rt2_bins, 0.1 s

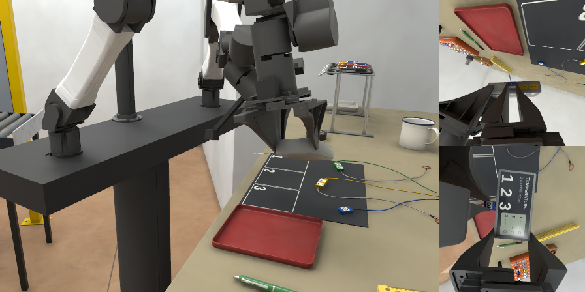R 554 -230 151, 24 -5 -97, 97 2 24, 66. L 502 -184 121, 81 -30 -50, 8 90 -42, 15. Camera 747 -813 343, -48 82 -32, 86 51 2

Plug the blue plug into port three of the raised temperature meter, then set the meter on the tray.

0 128 128 128 128 128 129 66 128 128 128 129 129 128 221
